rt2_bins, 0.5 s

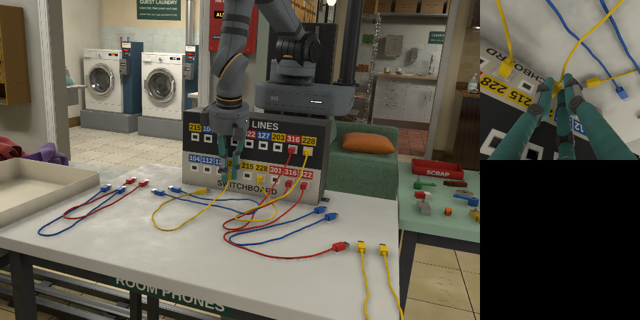R 419 -73 63, -23 -6 -97, 95 -22 -21, 18. Base. Camera 1434 292 396, -92 -30 -26, -32 94 5

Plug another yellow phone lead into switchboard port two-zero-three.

0 118 129 128 128 128 131 236 128 128 128
